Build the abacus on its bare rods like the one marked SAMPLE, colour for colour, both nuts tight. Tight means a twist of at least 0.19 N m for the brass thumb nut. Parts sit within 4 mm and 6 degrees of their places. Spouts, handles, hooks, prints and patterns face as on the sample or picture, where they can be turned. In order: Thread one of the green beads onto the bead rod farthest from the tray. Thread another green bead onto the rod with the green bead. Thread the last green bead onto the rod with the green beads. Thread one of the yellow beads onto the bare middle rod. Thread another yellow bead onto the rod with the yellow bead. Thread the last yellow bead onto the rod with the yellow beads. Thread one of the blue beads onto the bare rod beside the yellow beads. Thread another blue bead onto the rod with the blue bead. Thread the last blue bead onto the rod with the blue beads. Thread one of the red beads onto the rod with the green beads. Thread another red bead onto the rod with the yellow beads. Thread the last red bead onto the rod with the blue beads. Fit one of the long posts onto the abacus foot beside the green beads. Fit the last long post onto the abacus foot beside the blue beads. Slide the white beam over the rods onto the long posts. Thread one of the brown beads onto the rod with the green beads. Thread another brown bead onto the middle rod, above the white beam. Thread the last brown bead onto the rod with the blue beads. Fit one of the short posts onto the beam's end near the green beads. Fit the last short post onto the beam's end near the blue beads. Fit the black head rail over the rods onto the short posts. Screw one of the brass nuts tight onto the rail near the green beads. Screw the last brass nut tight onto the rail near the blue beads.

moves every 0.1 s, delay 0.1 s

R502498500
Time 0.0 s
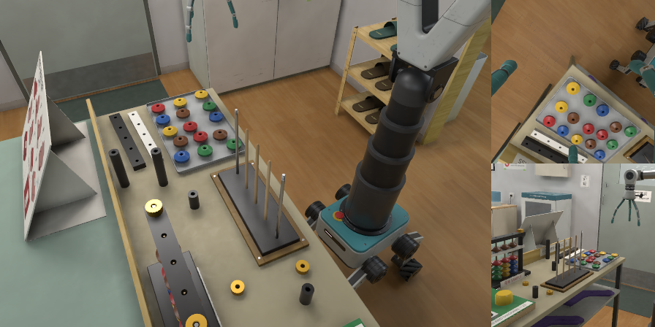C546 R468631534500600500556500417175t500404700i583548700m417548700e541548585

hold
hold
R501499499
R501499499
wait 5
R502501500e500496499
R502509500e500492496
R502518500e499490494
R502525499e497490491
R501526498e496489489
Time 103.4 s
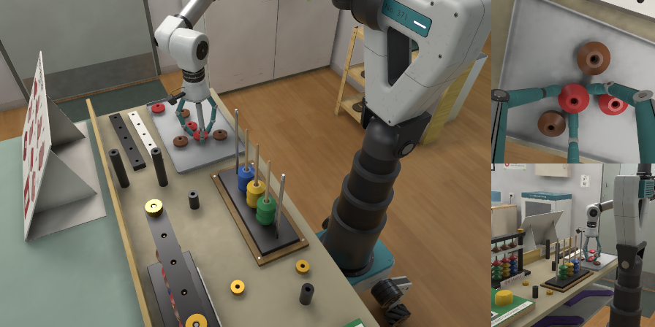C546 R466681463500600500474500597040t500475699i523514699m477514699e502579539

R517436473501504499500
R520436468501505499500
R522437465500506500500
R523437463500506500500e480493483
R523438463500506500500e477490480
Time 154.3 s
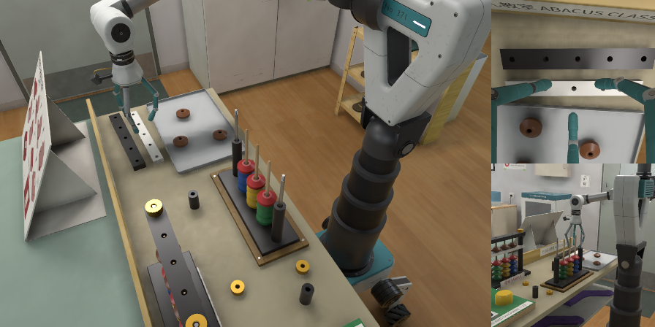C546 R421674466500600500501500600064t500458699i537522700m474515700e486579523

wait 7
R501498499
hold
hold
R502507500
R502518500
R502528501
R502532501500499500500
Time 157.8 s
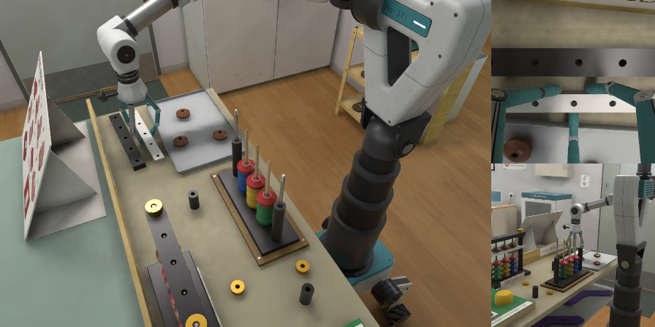C546 R421688467500600500501500600040t500474698i523514699m479513700e485583521

R517459486500501500500
R526451479
R535451472
R541453466500501500500
R545456463e502487504
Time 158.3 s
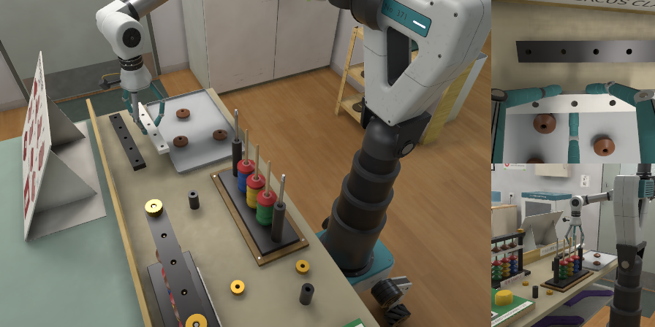C546 R430671459499600500502500600040t500474698i524514699m479514700e487578525

R547459462500502499500e499488500
R547460461e496489496
R547461461500502499500e494489493
R547461460e492492490
R548461461e491491489
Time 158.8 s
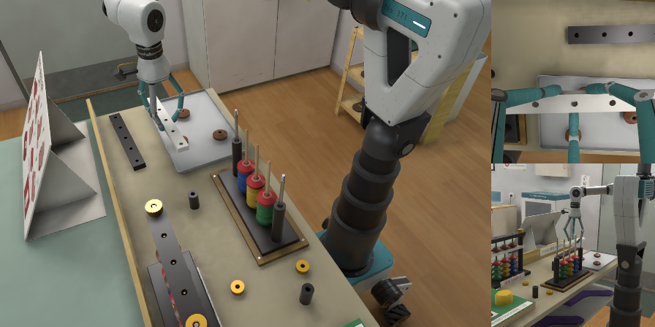C546 R448655443500600500504500600040t500474698i524514699m479514700e486573523

R548461461500501499500
R548461461500502499500
R547461461
R547461461
R547461462501501499500
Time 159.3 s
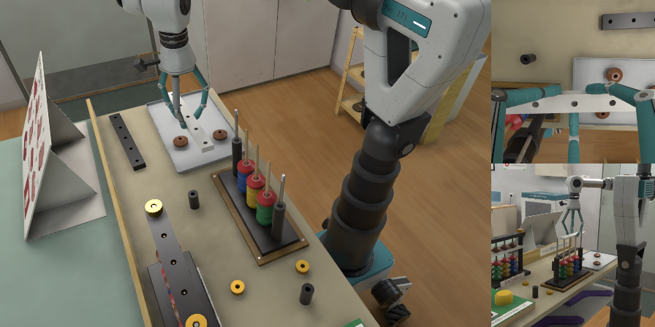C546 R467640428500600500506500600040t500474698i524514699m479514700e480570515

R547461461
R548462461500502499500e481483462
R549464460e482480460
R550467460500502499500
R551471459
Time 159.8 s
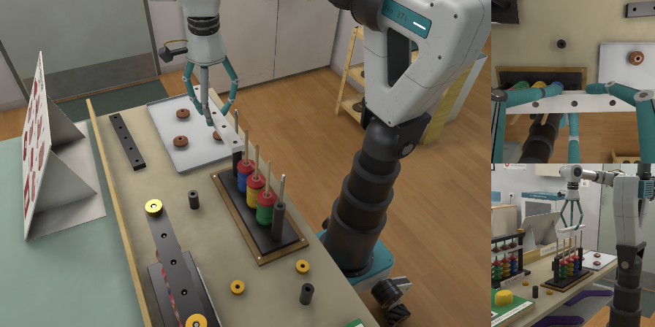C546 R486626413501600500508500600040t500474698i524514699m479514700e472563499

R552480457500502500500
R552489457
R544500464
R533506473500501499500
R520508485
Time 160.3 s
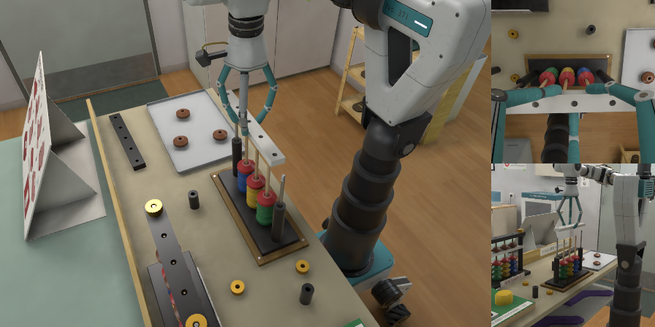C546 R504622397500600500510500600040t500474698i524514699m479514700e466558477

hold
hold
hold
hold
hold
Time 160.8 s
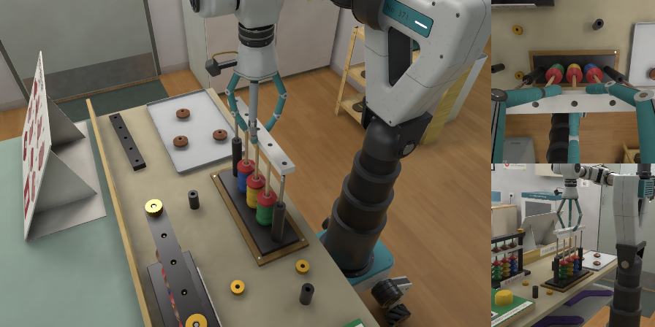C546 R506624396501600500510500599040t500474698i524514699m479514700e466559474

hold
R501503499503500500500
R501507498505499499500
R502508498505499499500
hold
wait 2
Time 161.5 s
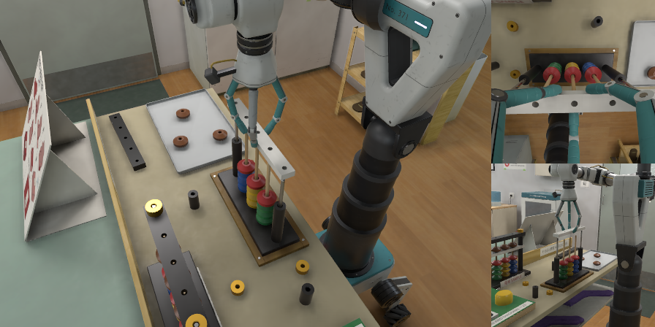C546 R506626396503600505509495599040t500474698i524514699m479514700e465560471

hold
hold
R501500499
R500501500
R500503500
R501505500
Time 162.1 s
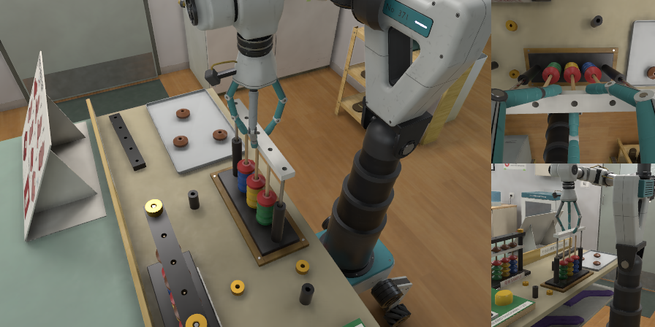C546 R506627396502600505509495599040t500474698i524514699m479514700e465560471

R501506499e500502504
R502507499e500501504
R501506499
R501506499
R501504499
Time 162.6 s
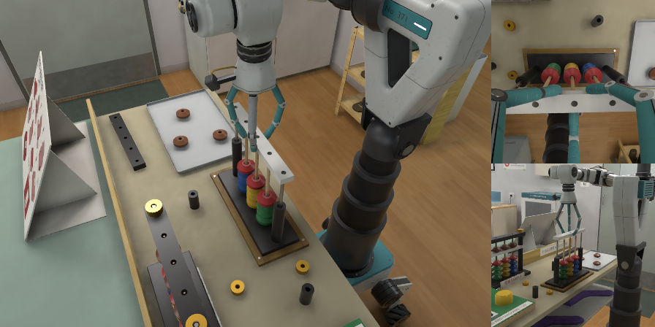C546 R506630396502600505509495599040t500474698i523514699m479514700e465561471

R502503498
R502501499
R503501500
hold
R501500501
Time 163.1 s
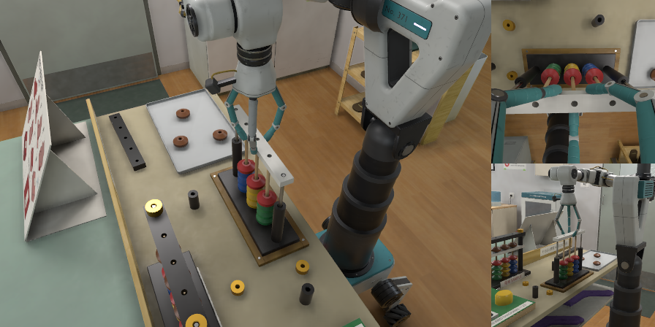C546 R506631396502600505509495599040t500474698i523514699m479514700e465561471

hold
R499500500
R500500498
R502500498
R503500498
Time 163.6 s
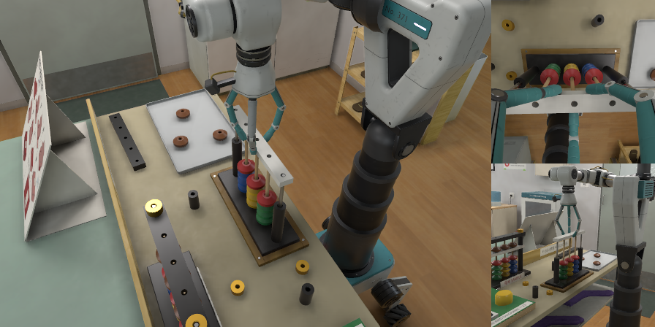C546 R506631396502600505509495599040t500474698i523515699m479514700e465562471

R503500499
R502501500
hold
hold
hold
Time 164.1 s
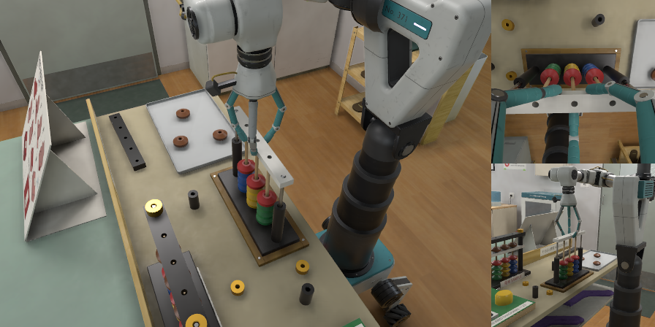C546 R506632396502600505509495599040t500474698i523514699m479514700e465562471

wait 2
R501502499
R501505499
R501510499
R501513500
R502517500
R502519500
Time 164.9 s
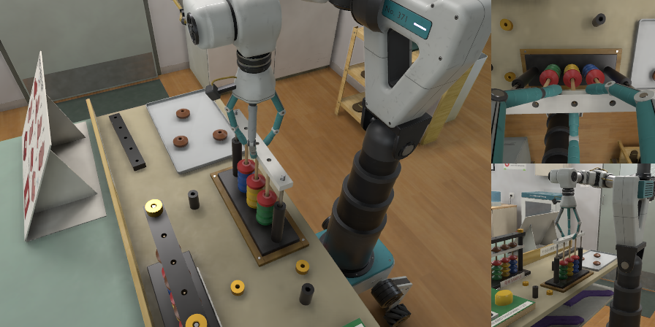C546 R506635396502600505509495599040t500474698i523514699m479514700e465564471

R502521499
R501521499
R501521499
R501521500500501500500
R502520500
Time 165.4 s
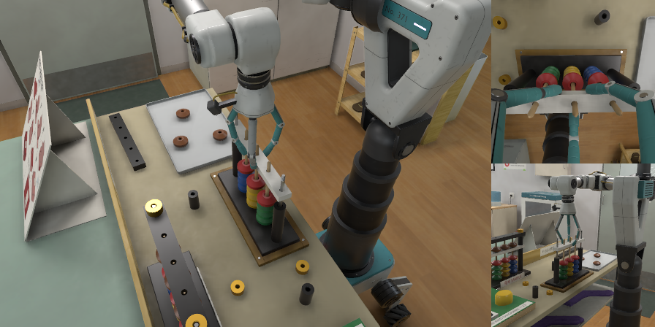C546 R506644396502600505509495599040t500474698i523514699m479514700e465569471

R502518500
R501514499
R501511499
R501507499
hold
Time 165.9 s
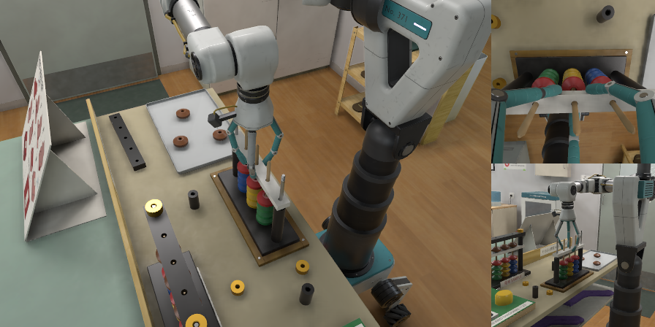C546 R506651396503600505510495599040t500474698i523514699m479514700e465573471

hold
hold
hold
R501498500t500498501i501500500m502498499
R502496500t500501500i500500501m500500501
R502495500t500499500i501501500m499500500
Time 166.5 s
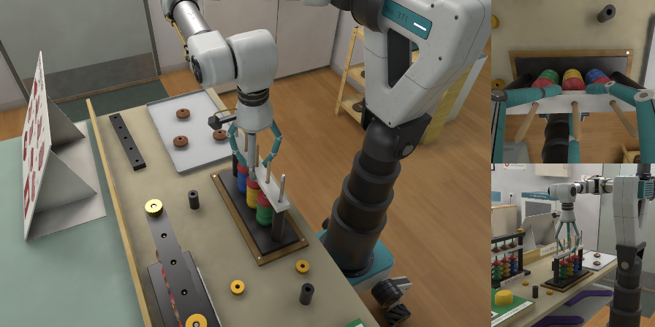C546 R506651396503600505510495599041t500473698i524514699m478514700e465573471

R502493499i501502500m499501500
R501483499t500497500i502502500
R501469499t500497500i502502500m499501500
R501452500t500491501i507504500m491505499e502473503
R501441502i506503500m491504499e502468508
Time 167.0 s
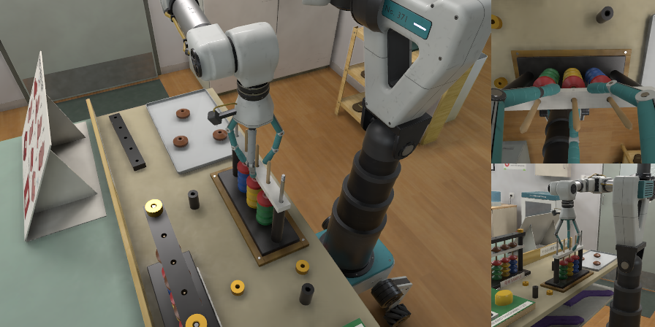C546 R506645396503600505510495599048t500470698i527516699m475516701e465569471

R497440514e505468521
R492446529t500498500
R485461546500499500500i501500500
R481476558
R479488565t500500501
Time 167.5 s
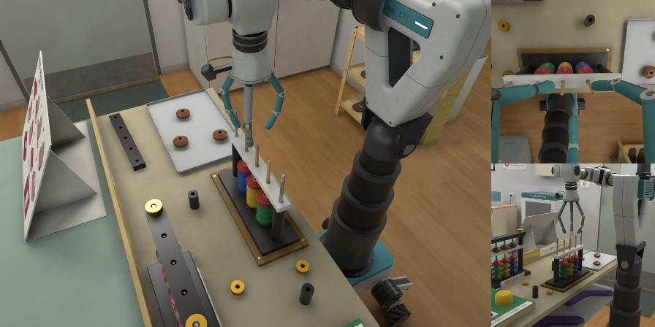C546 R502625405502600504510495599062t500463699i532519699m467519700e468560487

R478494568499500501500
R478498568
R479504567
R481517561500500501500
R483532554500500501500
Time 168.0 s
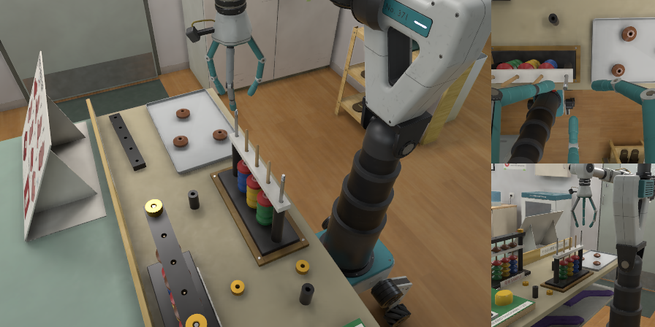C546 R493624432502600502510497600062t500463700i532519699m467519700e483565519

R485546546
R487554541500500501500
R488558538499499501500
R489559537
R489559537
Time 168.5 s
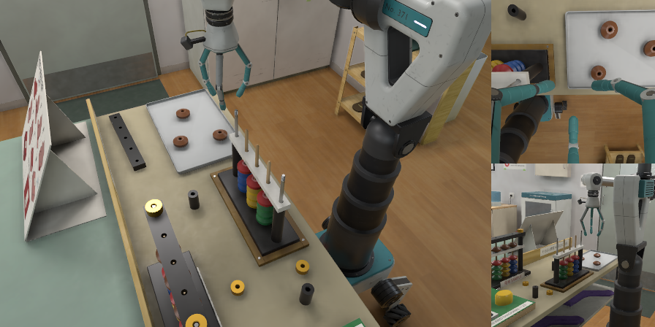C546 R486643450501600502509498600063t500463700i532519699m467519700e500572537

R489560537499500501500
R489560534
R491559530
R494552521
R497542513
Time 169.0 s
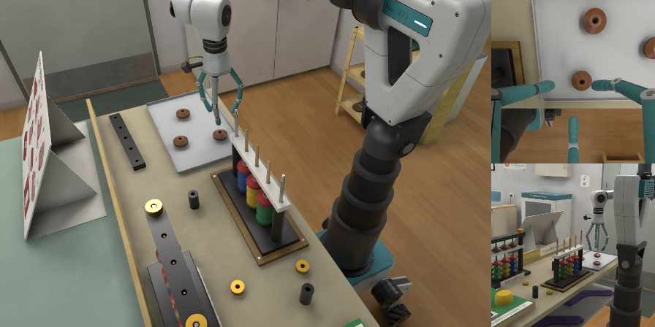C546 R482667463501600500509500600063t500463700i532519699m467519700e510574544

R499527506
hold
R501504500500500501500
R501500499
hold
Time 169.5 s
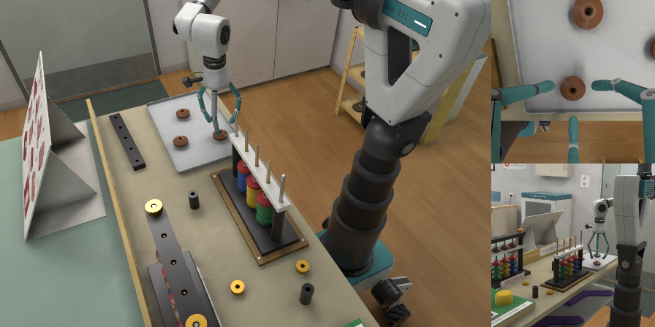C546 R481676466500600500509500600063t500463700i532519699m467519700e510575544

hold
hold
R502511499t500503500i498499501m503498500
R502522499499500500500t500506500i496498501m505497500
R502528499i496498500
R502525499t500506500i495497500m505497500
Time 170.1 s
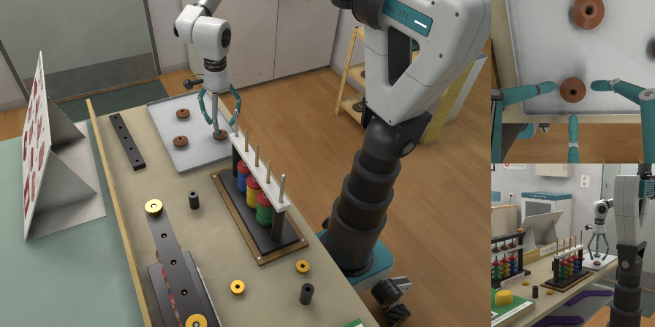C546 R481680466500600500509500600055t500467700i530517700m471517700e508576543

R502516499t500506500i495497500m505497500
R502508499500500501500t500506500i495497500m505497500
Rt500506500i495497500m505497500
Rt500502499i498499499m502498499
Rt500507498i491495497m509494497
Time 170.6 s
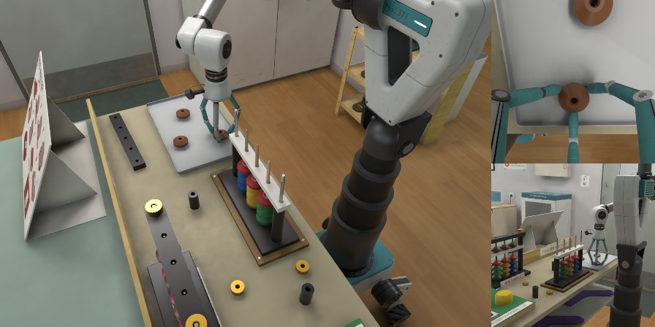C546 R481686466500600500509500600042t500474700i524514700m476514700e507577543

Rt500512496i485491495m516491495
Rt500515496i482489494m519489494
hold
R502492499
R502480498
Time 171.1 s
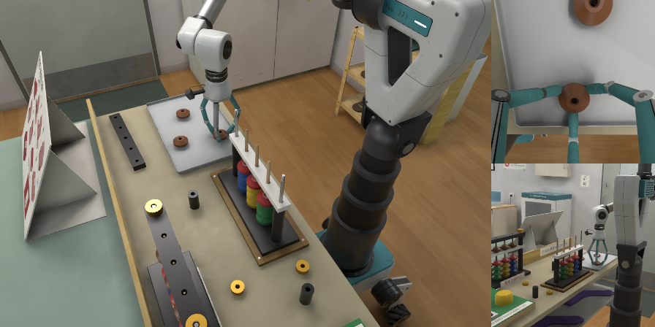C546 R481686466500600500509500600040t500475699i523514699m477514699e507577543

R504463494
R506448487
R510438479
R512435473
R514435468
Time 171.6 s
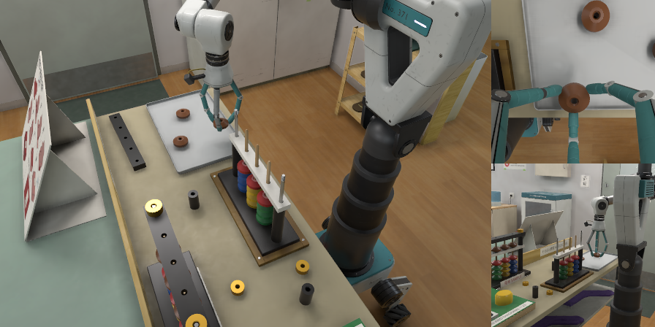C546 R483667460499600499509501600040t500476699i523514699m477514699e508574543

R514435466
R515436465
R515436465
R516437465e468489473
R515437465
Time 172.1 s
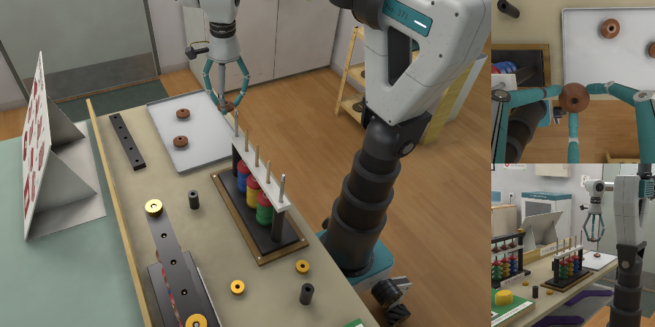C546 R489642447499600499509501600040t500476699i523514699m477514699e497573535

R516440461
R519446456
R522458448
R525472440
R527485435e458487425
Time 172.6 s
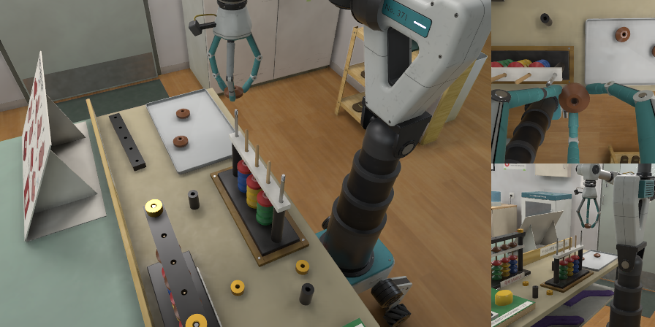C546 R495622429499600500509500600040t500476699i523514699m477514699e479566513

R528495433e463491422
R529502432e470491420
R529506432
R528508432
R528510434
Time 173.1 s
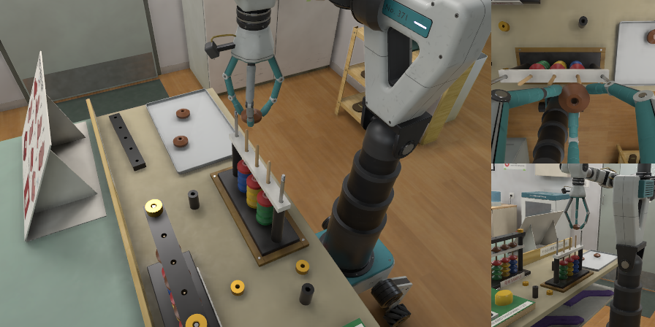C546 R506623402500600500509500600040t500476699i523514699m477514699e466563479

R525513441
R520516454
R514514469m519490494
hold
hold
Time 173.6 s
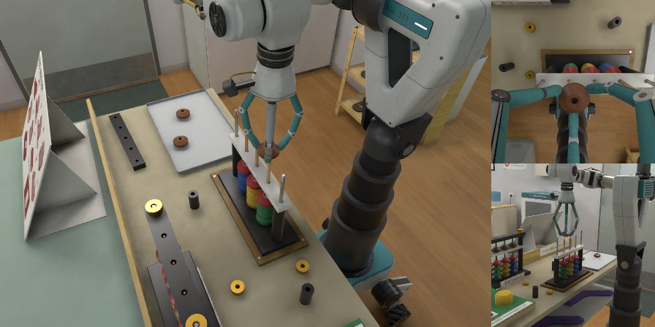C546 R513628385500600500509500600040t500476699i523514699m477514699e465565458

hold
hold
R501504498
R501509497501500499500
R501513497
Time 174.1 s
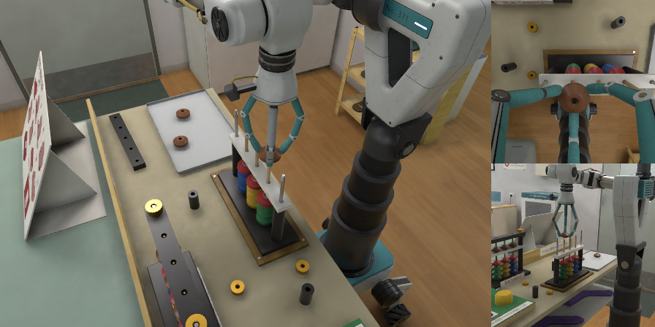C546 R513630384500600500509500600040t500476699i523514699m477514699e465565457

R501514498
R501517499
R502522500
R502529500
R502533499
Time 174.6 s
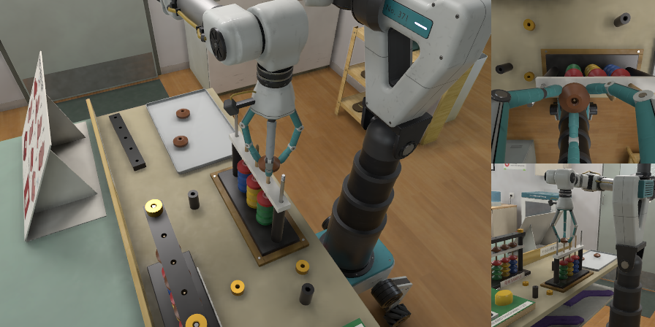C546 R513637384501600501509499600040t500476699i523514699m477514699e465570457

R501530499
R501524499
R502514499
hold
hold
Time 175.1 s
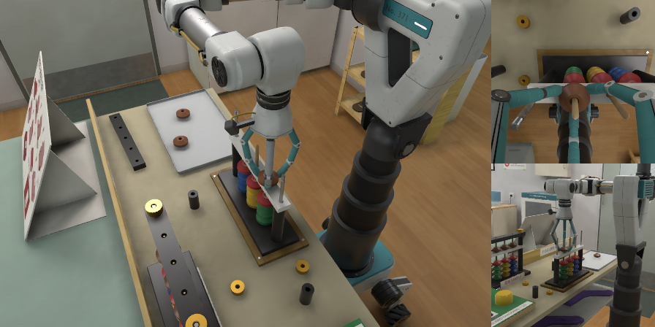C546 R513647384501600501509499600040t500476699i524514699m478514699e465575457

hold
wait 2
R501498500t500510498i486493497m514491496
R501496500t500503499i495497499m505497499
R501495500t500499500i501500500m499500500
R501493500t500499500i501500500m499501500
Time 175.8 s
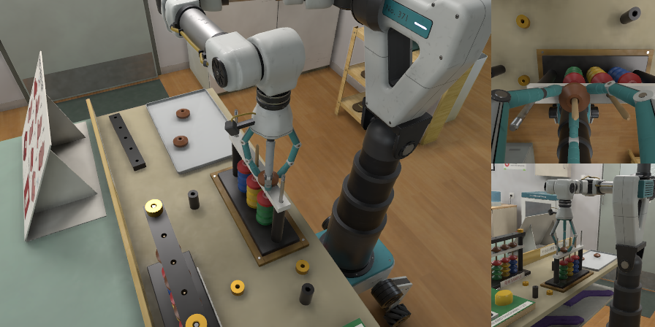C546 R513646384501600501509499600042t500474699i525514700m477515700e465575457

R501484500t500499500i501501500m499501500
R499471502t500498500i502501500m498501500e499482508
R493457508t500493500i505503500m496502500
R487449517t500490500i508504500m492504500
R477452529t500492500i505503500m494503500
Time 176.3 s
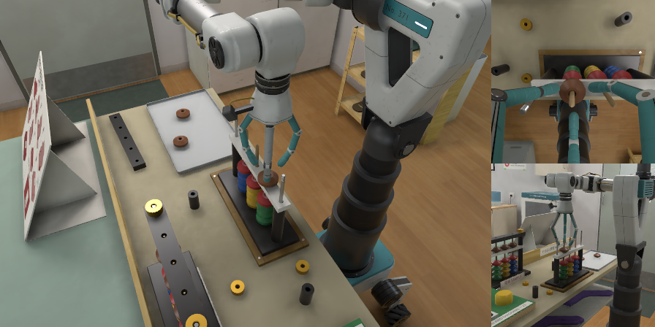C546 R511635386501600500509500600056t500466699i530518700m471518700e465568460

R469460539
R462473547
R459484552m499500500
R457491554
R457495554
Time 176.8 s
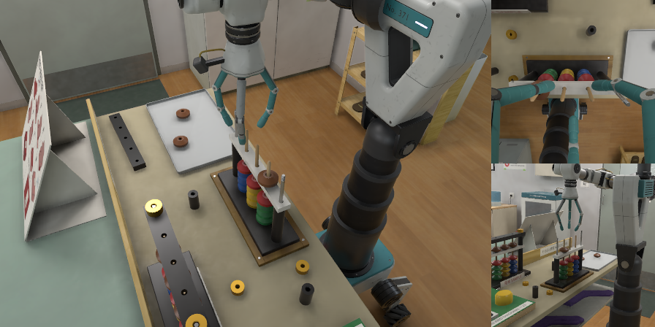C546 R496624404501600500509500600062t500463699i532519700m468519700e467565486

R457499553e525505571
R458504552e528505566
R460516549e530508562
R462527546500500501500
R466538543
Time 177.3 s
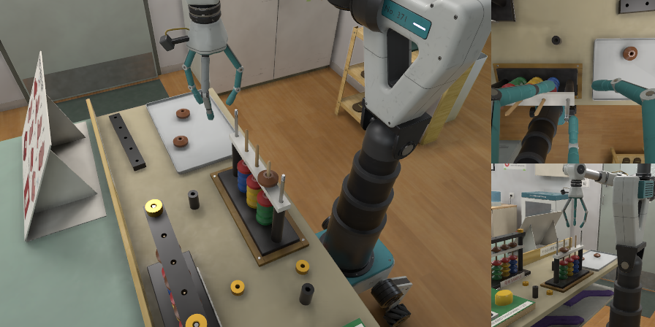C546 R479628424501600500509500600062t500463699i532519700m468519700e478568511

R468544541
R468547540
R469548539
R470549539
R470549538
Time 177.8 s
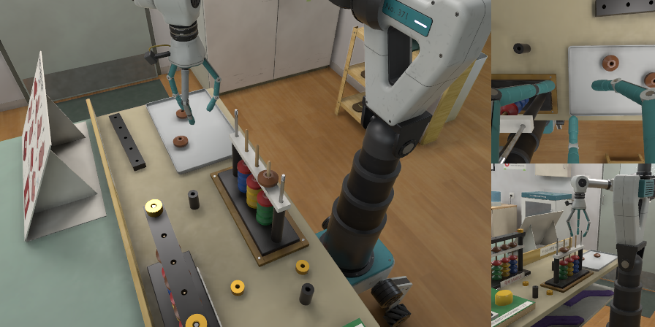C546 R466646440501600500509500600062t500463699i532519700m468519700e488574526

R470549537
R471549536
R474550533
R477550529
R484545522
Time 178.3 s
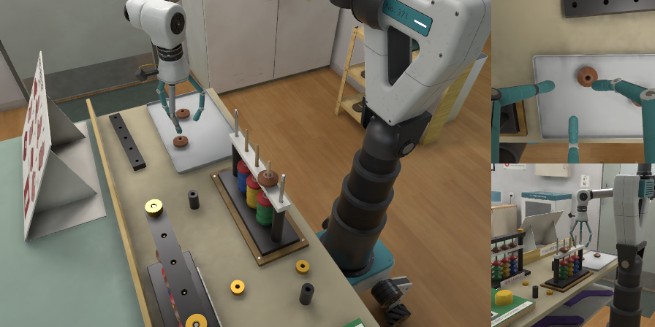C546 R454666454501600500509500600062t500463699i532519700m468519700e494578532

R490537514
R496523507
R499512502
hold
R501500499
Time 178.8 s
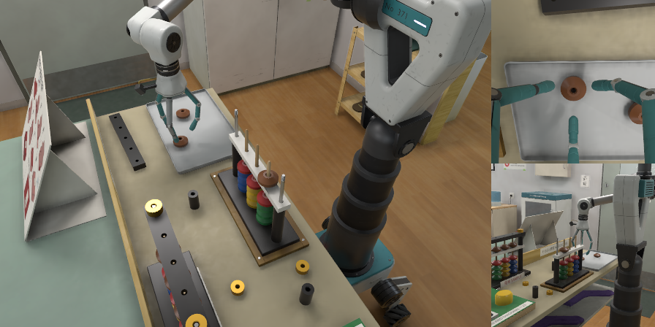C546 R451677458500600500509500600062t500463699i532519700m468519700e494580532

hold
hold
R501510499t500505500i496497500m504497500
R502521499
R502527500t500505500i496497500m505497500e497505497
R501524500t500505500i495498500m505497500
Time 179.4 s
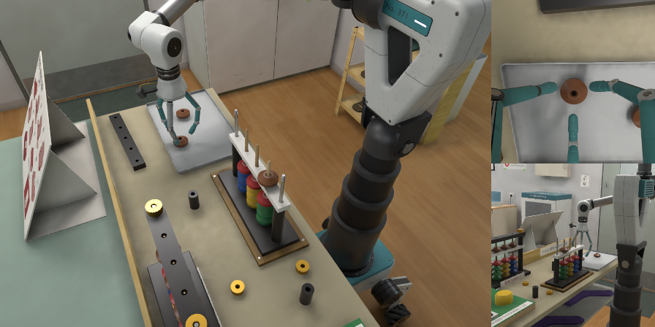C546 R451682458501600500509500600053t500468699i529516700m472517700e494582531

R501515500t500505500i495498500m505497500
Rt500505500i495497500m505497500
Rt500505500i496497500m505497500
Rt500501500i498499500m502499500
Rt500506498i492495497m508495497
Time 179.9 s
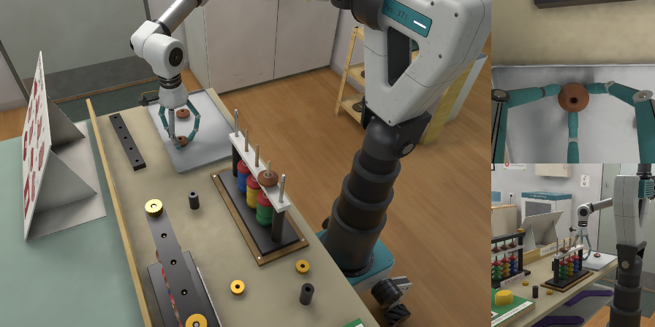C546 R451686458500600500509500600042t500473700i524514700m476514700e493582530

Rt500511497i485491495m515491495
Rt500514496i482489494m518489494
hold
R502492498
R504479497500499501500i482490495
R509463492
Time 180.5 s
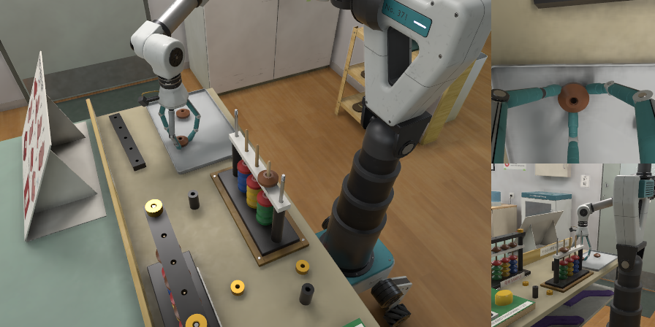C546 R451685458500600500509500600040t500474699i523514699m478513699e493582530

R516449485
R523442478
R527439471
R531441468
R533442465
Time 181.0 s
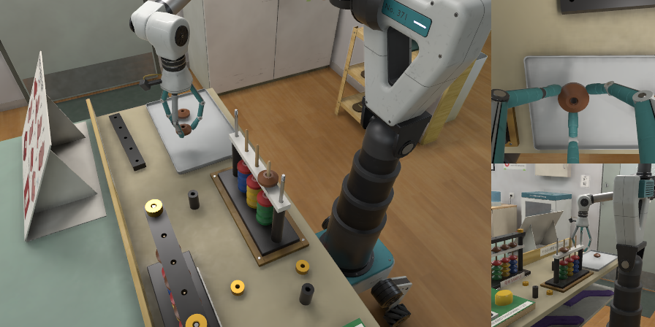C546 R458665451499600500508500600040t500474699i523514699m477513699e493578531

R534443464e485488485
R535444464e483487483
R535444464e481485480
R535444464
R535445463
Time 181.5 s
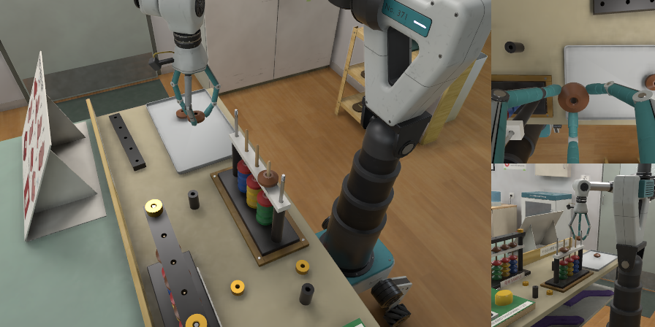C546 R471643437499600500508500600040t500474699i523514699m477513699e485572523

R536446462
R538451460
R541457457
R545471454
R547486450e474488443
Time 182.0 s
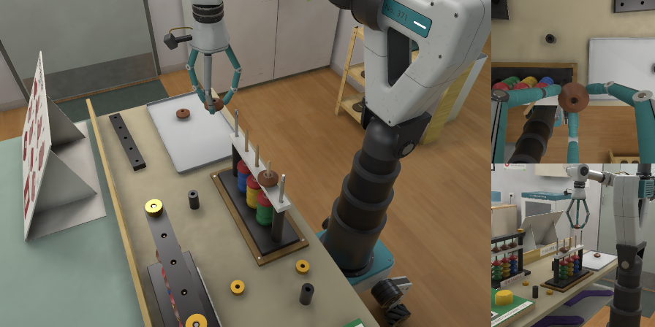C546 R486624421499600500508500600040t500474699i523514699m477513699e474566505

R549500448
R549509448
R545515453
R535518464
R524516476
